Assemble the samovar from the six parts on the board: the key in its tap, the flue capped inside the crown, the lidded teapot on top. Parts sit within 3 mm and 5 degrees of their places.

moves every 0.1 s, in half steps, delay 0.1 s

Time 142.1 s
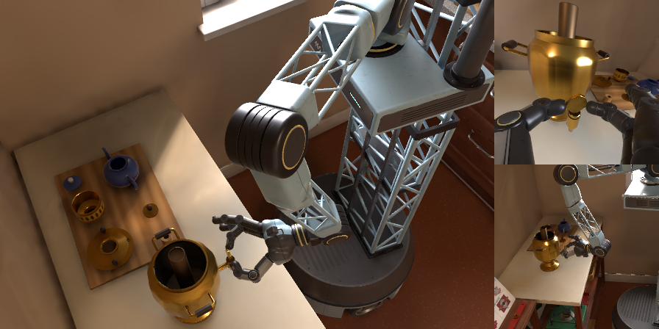C553 R479787386405524482479489597032t500471658i530594676m500526661r470595676e504663383

Rt500496500m500504500
Rt500493501i500511494m500508500r500511494
Rt500490506i500520489m500510503r500520489
Rm500509505r500520488
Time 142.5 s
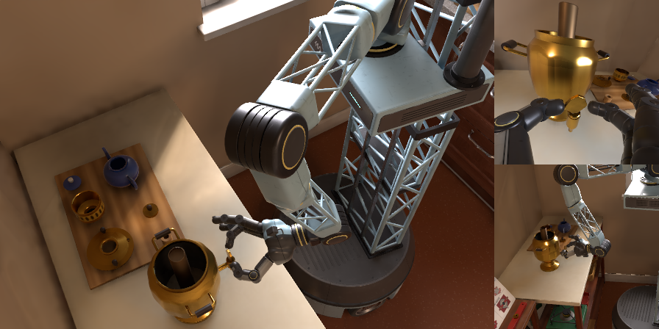C553 R479787386405524482479489597040t500467658i530596675m500530661r470597675e504663383

Rt500496503i500514491r500517488
Ri500512491r500511492
Ri500510492r500507494
Rr500504497
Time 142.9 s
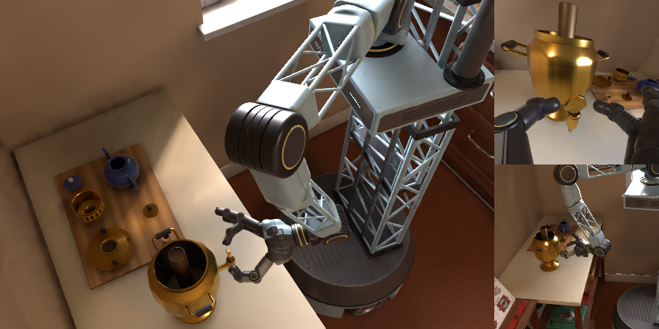C553 R479787386405524482479489597056t500460663i530618662m500539666r470621660e504663383

Rt500501500
Rt500499501
Rt500499501i500501499
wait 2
Rm500500501
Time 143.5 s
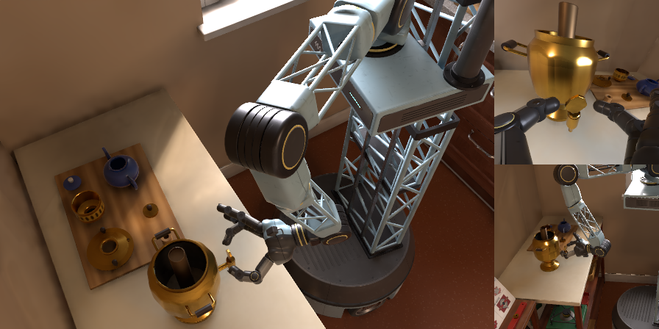C553 R479787386405524482479489597056t500459664i530624657m500539666r470625657e504663383

Rt500492506m500508506
Rt500475514m500525513
Rt500462513m500541512
Rt500461506m500538505
Rm500524500
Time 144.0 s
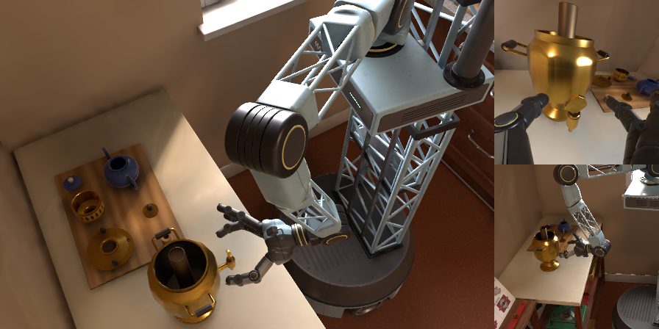C553 R479787386405524482479489597121t500429678i530624657m500573680r470625657e504663383

Rt500488499m500511499
Rt500493498m500504499
hold
R500496500
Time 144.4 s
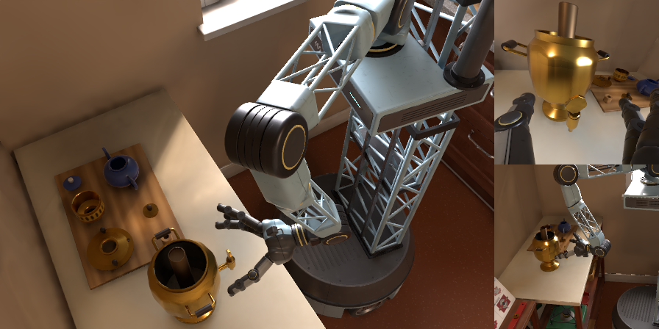C553 R479787386405524482479489597152t500410677i530624657m500590678r470625657e504663383

R500480500500500498500
R500458500501500494500
R498432500503500488500t500499500
R498412500504498486500
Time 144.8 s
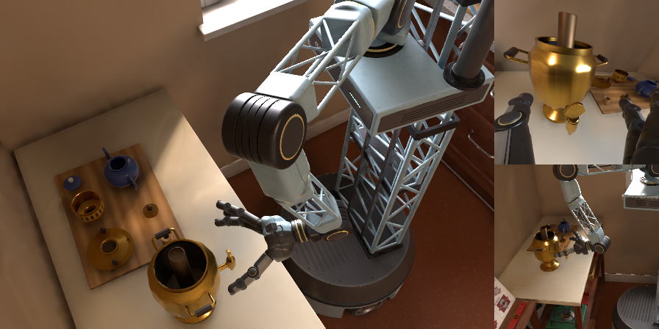C553 R479781386406527482478489597152t500408675i530624657m500590678r470625657e503658384

R500406500504498484500
R500408502504498486500
R498410500504498486500
R498414500504500486500
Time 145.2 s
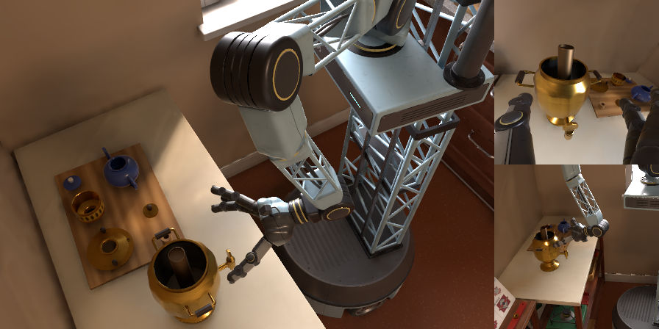C553 R479762386409538481475489596152t500407676i530624657m500590678r470625657e501631392

R498416500504500486500
R498418500504498486500e507386575
R498418500503498488500e503392585
R496420500503500488500e511394586
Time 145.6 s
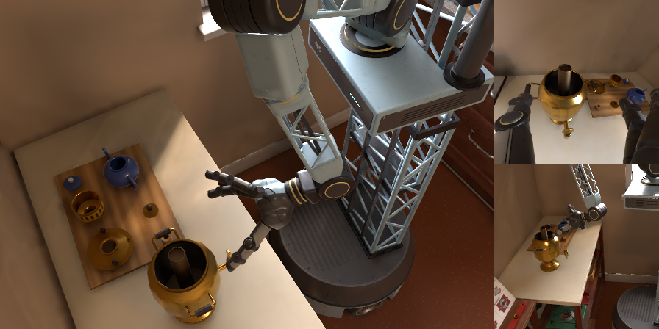C553 R479744386414547481473489596152t500407676i530624657m500590678r470625657e501606406

R492422501504498486500
R488424502504498486500
R479424505504498486500
R465428508504498484500
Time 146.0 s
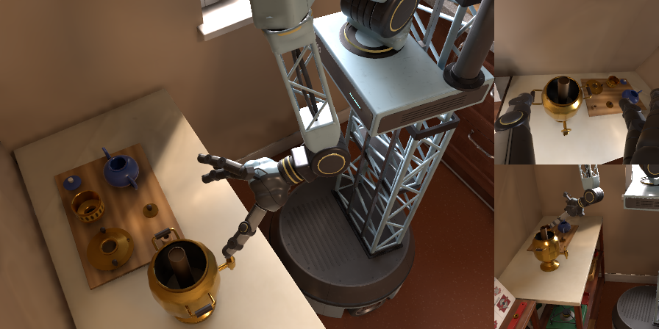C553 R477728387418555482471488595152t500407676i530624657m500590678r470625657e506584425

R452430510504498484500
R436434514504498482500
R419438518504498482500
R406460523504498480500
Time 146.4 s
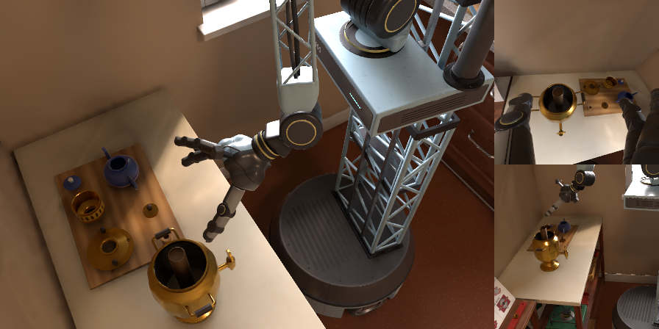C553 R466713389425564483468489594152t500407676i530624657m500590678r470625657e515566446

R400488526505498476500
R404526524507498477500
R417558520507496479500
R430580515504496480500
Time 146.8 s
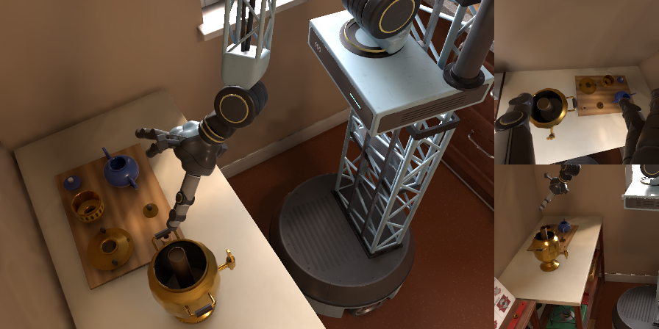C553 R446714394437576485465489593152t500407676i530625657m500590678r470625657e515561458

R435588516504498482500
R439590517504498482500
R440590515504498482500
R440590515504498482500e427566487
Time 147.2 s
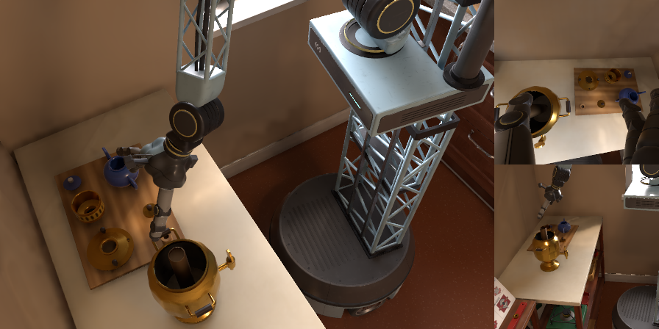C553 R432733398448585487462491592152t500407676i530625657m500590678r470625657e498572456

R440590515504498482500
R441588517504498484500e433570488
R444584515504498484500e436570492
R446582513504498484500e435574504
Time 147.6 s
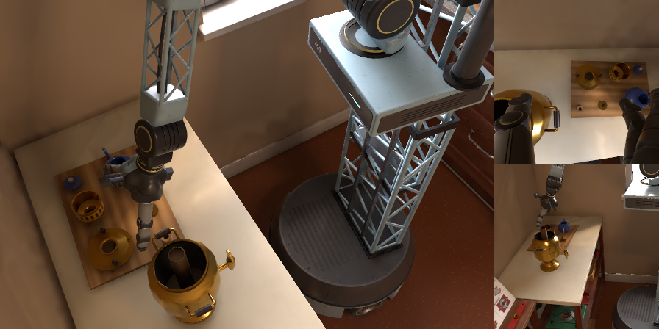C553 R420752401459591489459493591152t500407676i530625657m500590678r470625657e484587452

R446578511504498484500e428580525
R446578513504498486500e419590548
R444580515504498484500e418602562
R442584515504498484500e423612565
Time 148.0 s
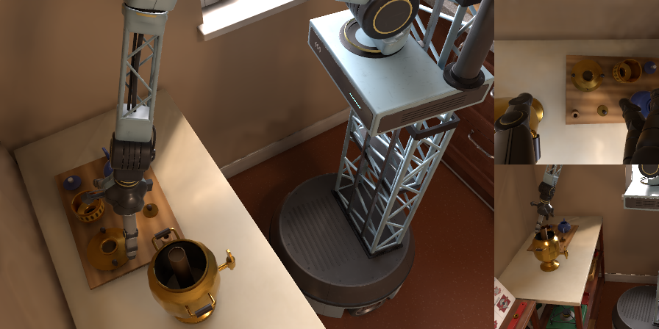C553 R408769403470595492458494590152t500407676i530625657m500590678r470625657e468604457

R442584513504496484500
R446584513502496486500
R448578514502498486500
R450572512503498488500
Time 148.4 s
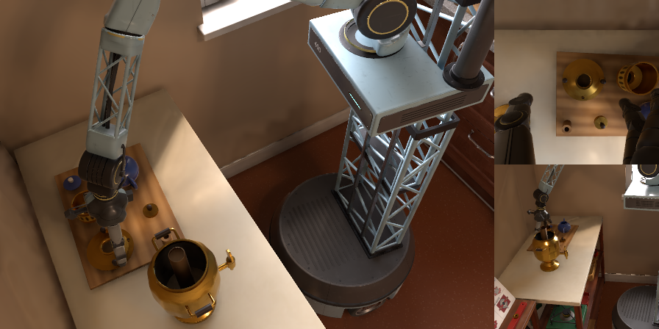C553 R396787406482598495455496589152t500407676i530625657m500590678r470625657e453629471

R461558507503498490500
R475540505501500494500
R488518502
R496506501500500500500
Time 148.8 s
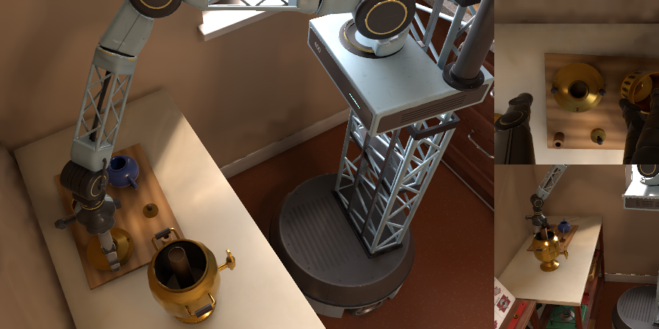C553 R389798408490599497455498589152t500407676i530625657m500590678r470625657e447649475

hold
R500500500
hold
hold
Rt500499499i500496504m500502499r500497503
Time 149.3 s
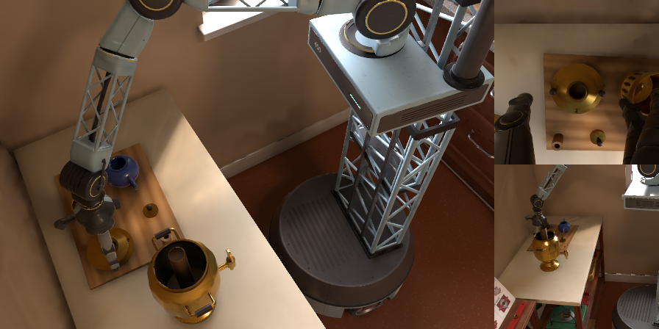C553 R389799408490599497455498589152t500407676i530625657m500590678r470625657e447650476

Rr500496504
Ri500496504m500502499r500496504
Rt500499499i500495504m500501499r500496504
Rt500498498i500495504r500495504
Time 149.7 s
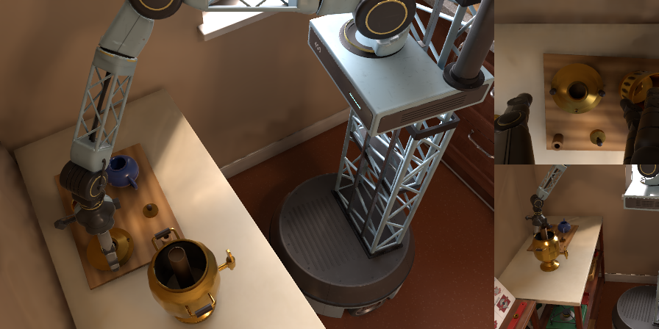C553 R389799408490599497455498589152t500406675i530621661m500592677r470620661e447650476

Ri500495504
Rt500499499i500495504m500499500r500497502
Rt500501500i500495503m500498500
Ri500495503
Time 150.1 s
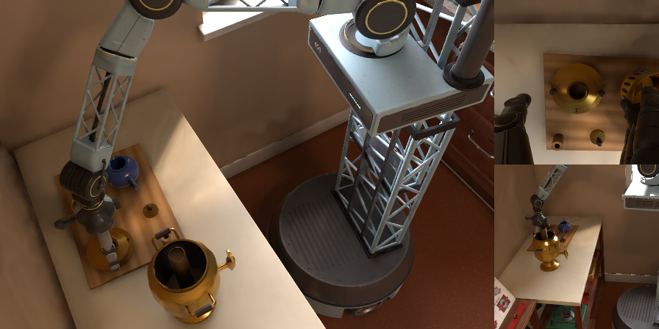C553 R389799408490599497455498589152t500405673i530614666m500592677r470612667e447650476

Rt500502501i500496503m500498501r500502499
Ri500495503m500497501r500502499
Ri500495503
R500502500t500506502i500494503m500494501r500498501
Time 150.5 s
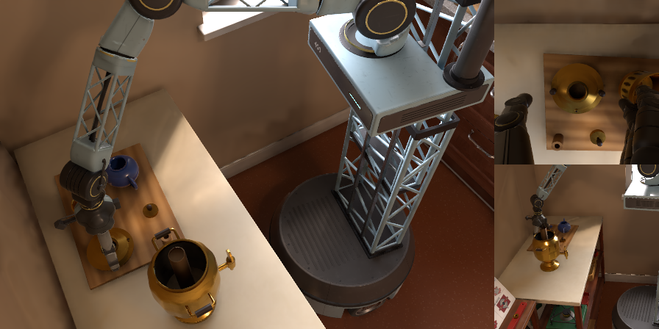C553 R389799408490599497455498589152t500407674i530608670m500589677r470612667e447650476

R498516502t500503501i500493503m500494501r500499500
R498534504t500501500i500493503r500502499
R498544504t500501500i500492503r500506496e498530488
R500550504i500488505r500506496
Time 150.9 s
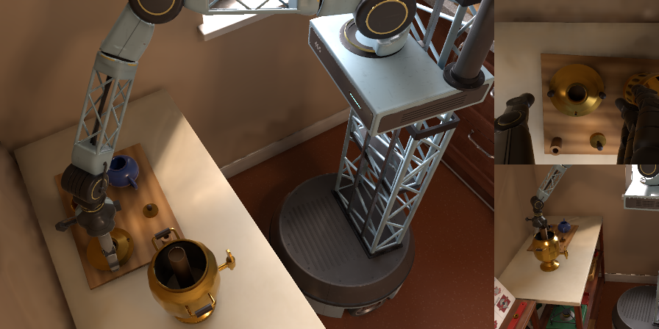C553 R388803409489599498454497589149t500410675i530602673m500583678r470607671e447652475

R500540502t500502500i500487505r500503498
R500530504t500502500i500491503r500499500
R500516502t500503501i500494501
Rt500503501i500497500r500497502
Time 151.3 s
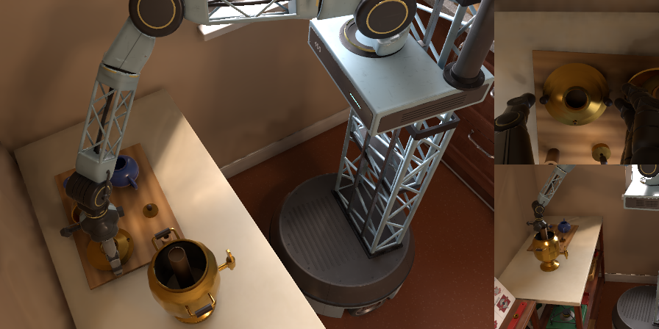C553 R388811409490599497455498589146t500412675i530588678m500582678r470610669e446659473

Ri500496500m500501499r500493504
R500500500i500495500m500502499
Ri500494500
Ri500496500m500501500r500495502
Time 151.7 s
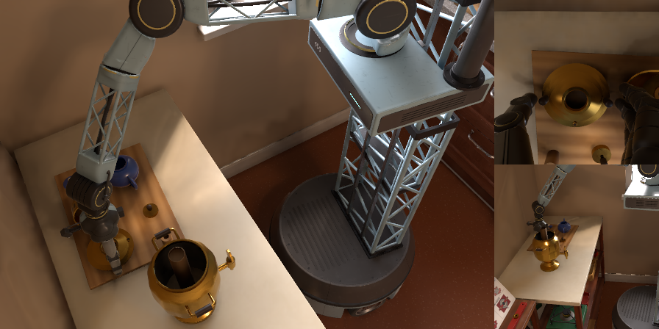C553 R388811409490599497455498589144t500415676i530582678m500583678r470603672e446660473

Rm500499500r500495502
Rr500495502
Rr500495502
Rm500498500r500495502
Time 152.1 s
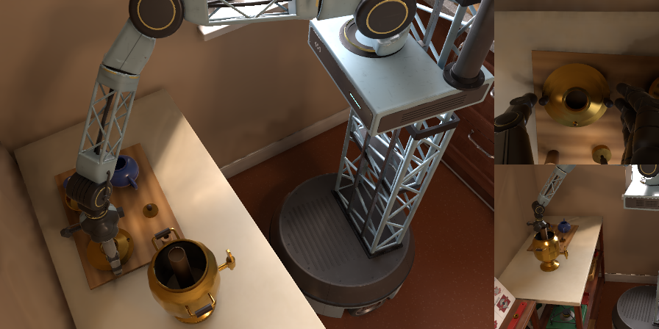C553 R388811409490599497455498589144t500415676i530579678m500582678r470598675e446660473

Rt500502499m500487502r500495501
Rm500487502r500496501
Rt500503500m500488502r500495501
Rt500505500m500487501r500495501
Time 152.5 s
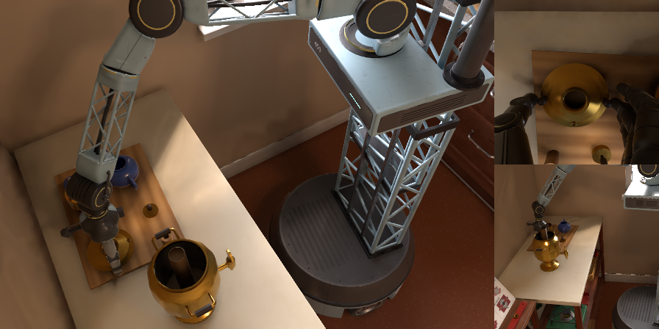C553 R388811409490599497455498589131t500417676i530579678m500572679r470591677e446660473

Rm500485501r500495501
Rt500503499m500483501r500495501
Rt500504499m500481501r500495500
Rt500507501m500481501r500495500
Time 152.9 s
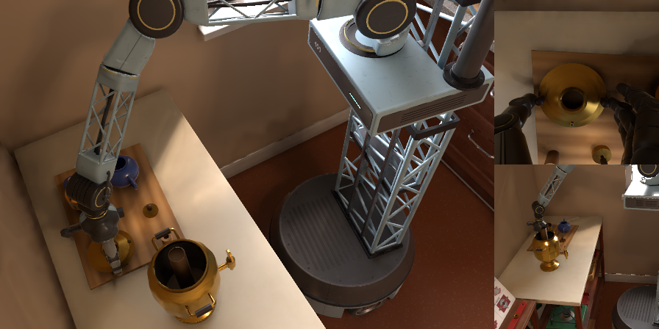C553 R388811409490599497455498589128t500415674i530579678m500567680r470585678e446660473

Rt500513503m500482501r500495500
Rt500520505
hold
hold
R500496500t500513503
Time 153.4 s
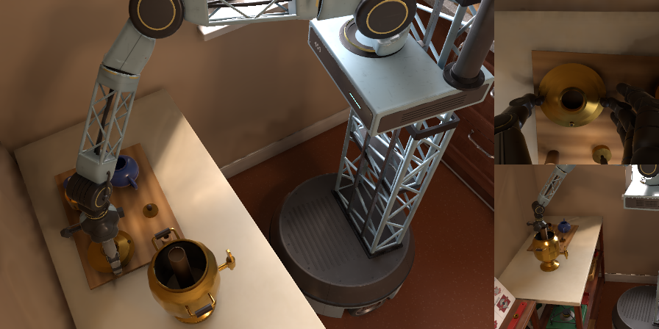C553 R388811409490599497455498589127t500417674i530579678m500567680r470579678e446660473

R500482500t500517503
R500462500t500521503
R500436500t500522504
R502414498t500524504
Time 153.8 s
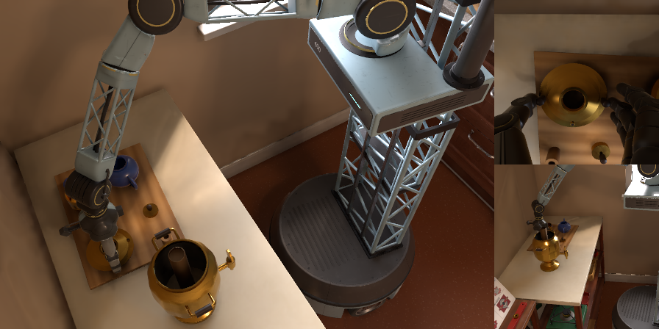C553 R388808409489599497455498589127t500419675i530579678m500569680r470579678e447657474

R506400497t500525504
R509396493500498500500e515418512
R511394491e519418510
R516392488e521420511
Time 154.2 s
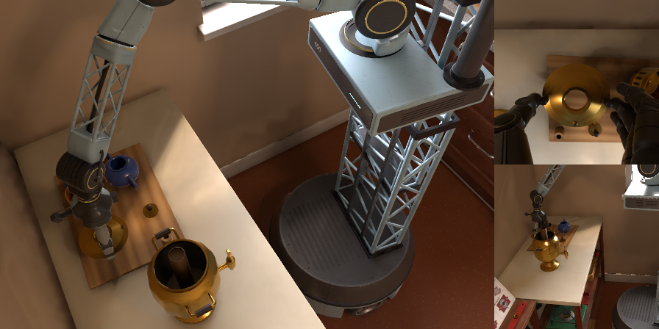C553 R389788408489599497454498589126t500424677i530579678m500574679r470579678e449641477

R522394487
R526394483
R531398480
R531400478500498498500
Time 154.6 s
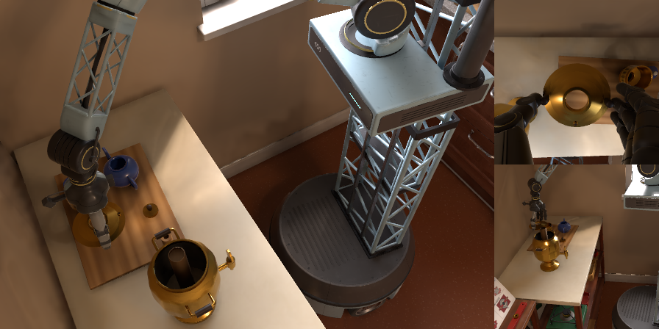C553 R394766405488599497454498589126t500425677i530579678m500574679r470579678e454624480

R538402472e532432498
R546408469
R559418461
R566430456502498498500
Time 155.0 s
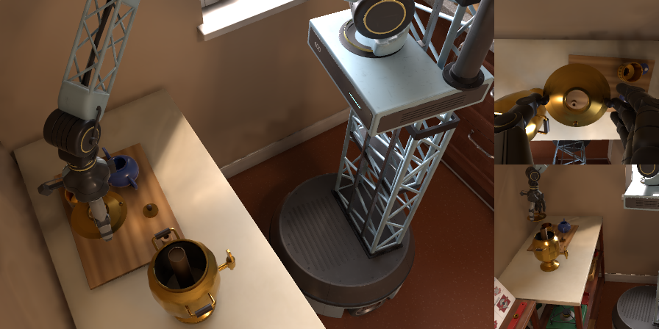C553 R402745400489599496453498588126t500425677i530579678m500574679r470579678e461609480

R575448449
R584466444
R590484443
R590496441
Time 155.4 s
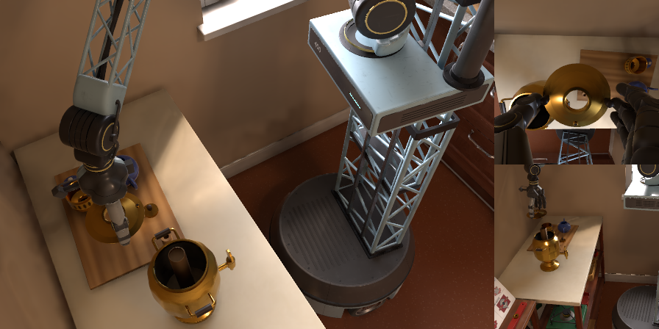C553 R418734390489599497453497588126t500425677i530579678m500574679r470579678e468598475

R590508441e523484446
R586512442e523488444
R581512448e518492450
R570512456500498500500e516496456
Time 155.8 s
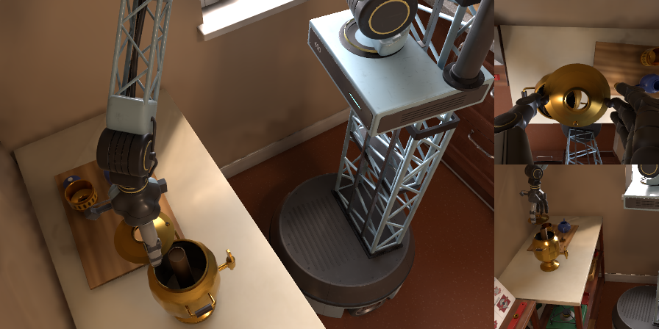C553 R436735377489599497453497588126t500425677i530579678m500574679r470579678e473594464

R550508468e512498467
R533504478e509500479
R517500490e503500490
Re500500498
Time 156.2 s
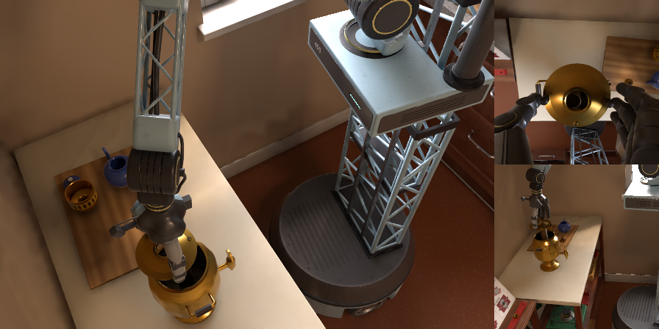C553 R448737370489599497452497588126t500425677i530579678m500574679r470579678e476593457

hold
hold
R510510503498500498500
R515522506
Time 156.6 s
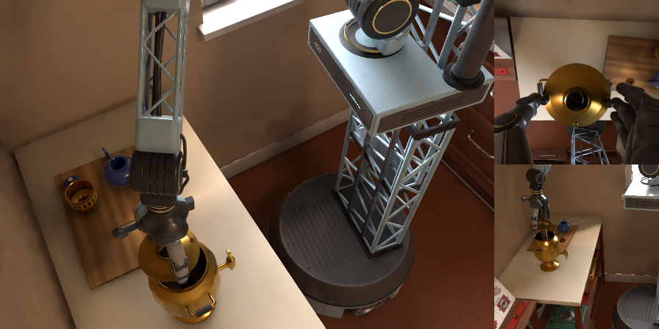C553 R449737369489599497452497588126t500425677i530579678m500574679r470579678e476593456

R513528508498498498500
R508528503
R504530502
R502532500
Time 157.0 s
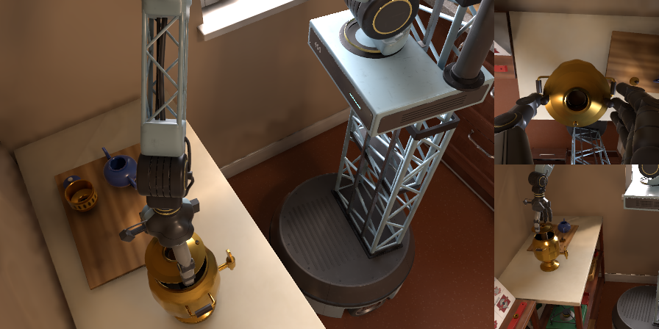C553 R451743370491599496451499587126t500425677i530579678m500574679r470579678e475596456

R500534500
R498538500
R498532500
R500526500
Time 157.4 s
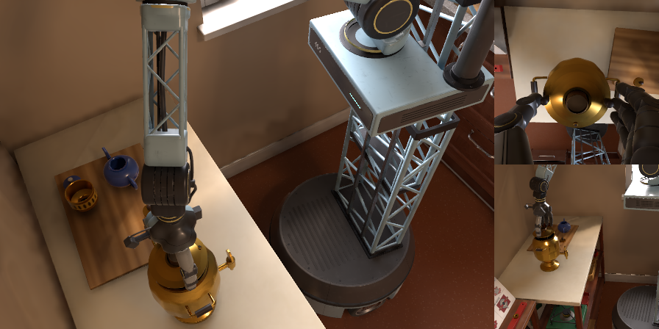C553 R451751370491599496451499587126t500425677i530579678m500575679r470579678e472600453

R500520500
R498518500
hold
hold
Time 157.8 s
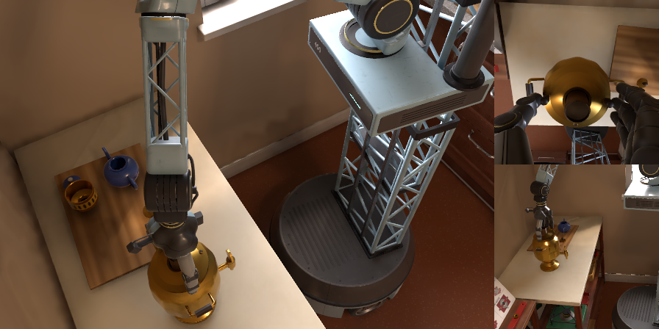C553 R451756370491599496451499587126t500425677i530579678m500575679r470579678e471603451

R498502500
hold
Rt500498502m500503501
Rt500507504m500500502
Rt500513505m500498502
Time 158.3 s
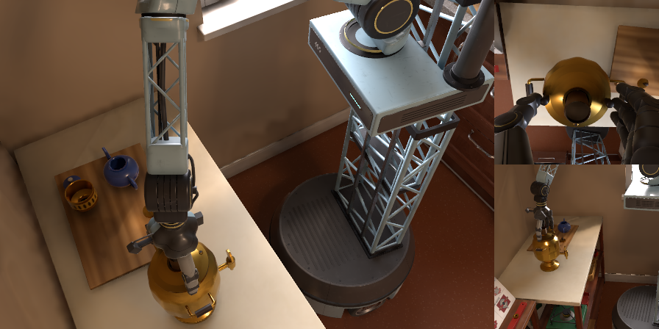C553 R451756370491599495451499587130t500424678i530579678m500577679r470579678e471603451

R500502502t500514505m500498502
Rm500499502
Rt500507503m500499502
Rt500499501m500501501
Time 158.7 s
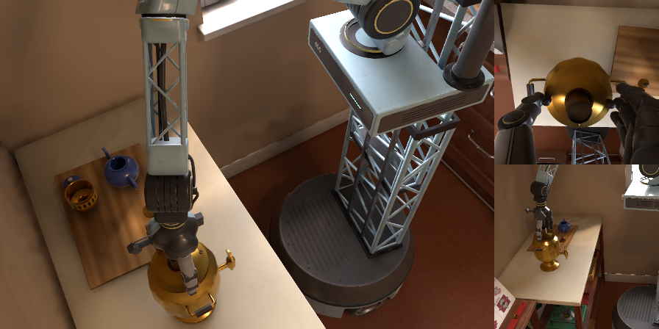C553 R452756370491599495451500587129t500428681i530579678m500580680r470579678e471603451

hold
Rt500481493m500506497
Rt500472488m500504498
Rt500472487
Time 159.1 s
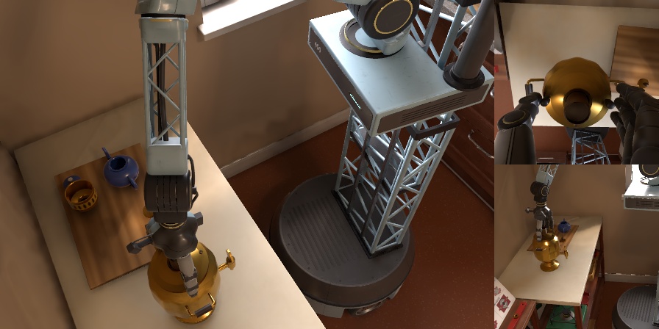C553 R451756370491599496451499587142t500418679i530579678m500583679r470579678e471603451

Rt500492496m500501499
Rt500506502m500501499
R500496500t500513505i500529491m500500499r500529491
R500482500t500513504i500546479m500496500r500546479e508486503
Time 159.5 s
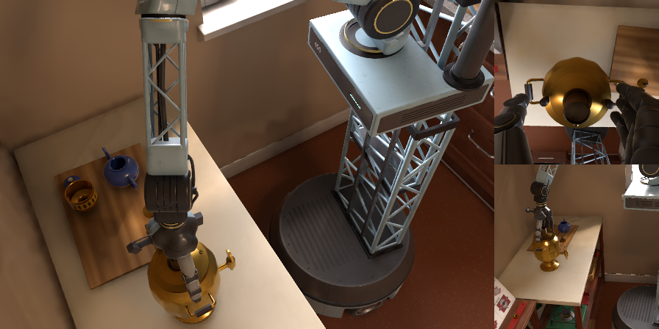C553 R451756370491599496451499587152t500405673i530580678m500585678r470580678e471603451

R498462502t500512502m500493500e515472512
R491436509497500506500t500512501m500491500
R481424522493500511500t500511500m500490500
R460434543490498513500t500508500m500490500
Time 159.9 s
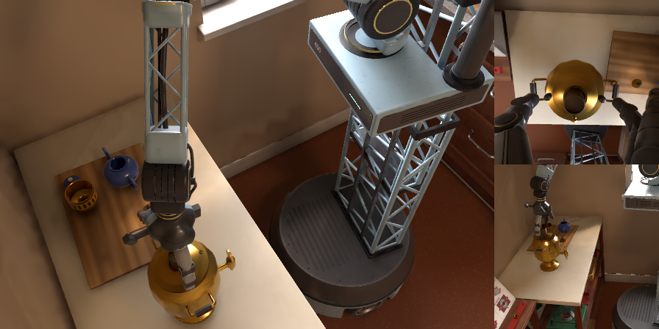C553 R450746371488599494451499587132t500421676i530624658m500576678r470624658e474597453

R438454563492498515500t500505500m500490500
R422478575492498515500t500505500m500495500
R422494577490498515500t500507500m500496500
R422510577490498515500t500499500m500495500
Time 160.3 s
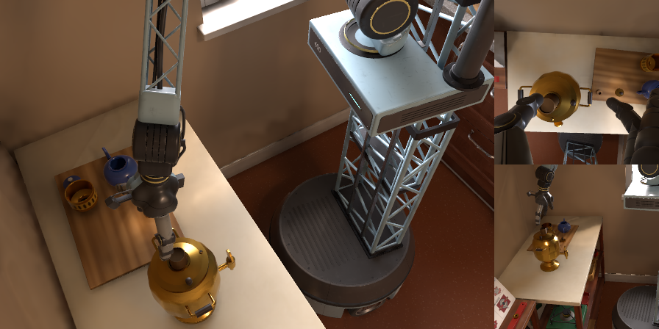C553 R436738385477597488450499587115t500428676i530625657m500566678r470625657e479586465

R426522573492498515500t500509501i500497502m500477500r500497502e505490511
R440528559492500513500t500500499i500500499m500501500r500500499
R456528543495500511500t500503499i500501499m500506500r500501499
R465528536497500510500t500503499m500509499
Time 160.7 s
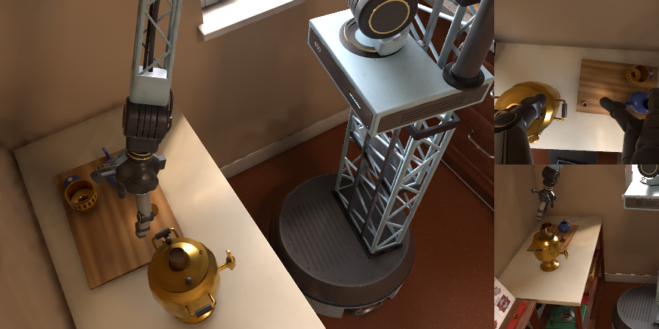C553 R422742398468593481449500586102t500432677i530623658m500557679r470623658e480585469

R466528534497500508500t500502499m500504499
R468530532497500508500t500501500e478522513
R470530531497500508500m500502500e459536551
R470530529495500507500
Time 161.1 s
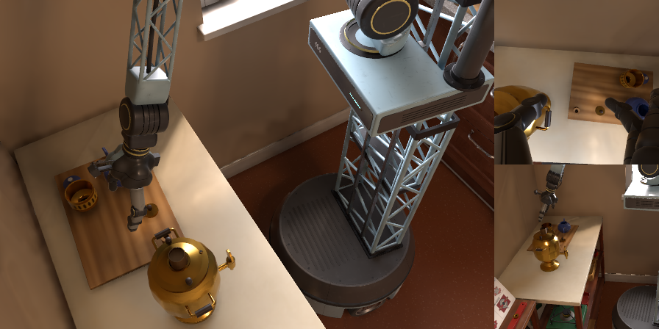C553 R415749405463591479448499586107t500434676i530625657m500564678r470625657e478587467

R470530527495500507500
R466538532495500509500
R454548543493498511500
R445558554490498513500
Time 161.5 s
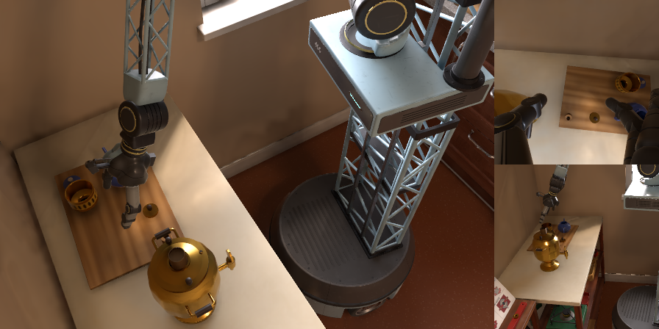C553 R407756412458588476448498586108t500433676i530625657m500565678r470625657e468597481

R440564559490500515500e445604620
R438568561490500515500
R438570561490498515500
R438572563490498517500
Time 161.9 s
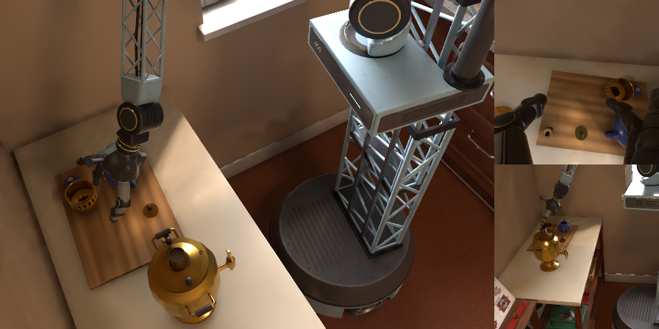C553 R394770424451582471447498585108t500433676i530625657m500565678r470625657e457617503

R437572565490498517500
R440570561490498515500
R445564556490500515500
R454554549490500513500
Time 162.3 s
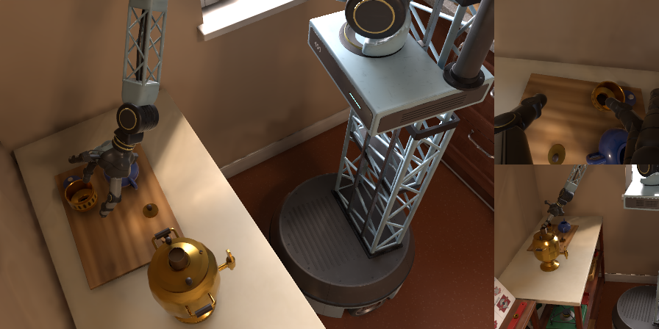C553 R381784437443575465446498584108t500433676i530625657m500565678r470625657e453641525

R465538536493500509500
R479524524497500508500
R491512507
hold
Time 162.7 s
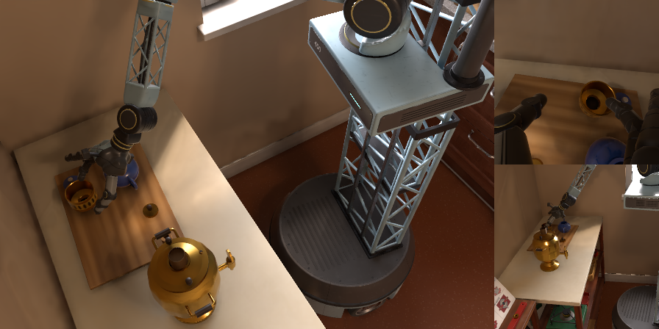C553 R374792443439570463446498584108t500433676i530625657m500565678r470625657e455658537

hold
R497486506498502500500
R492476515498504500500
R480486534500506500500
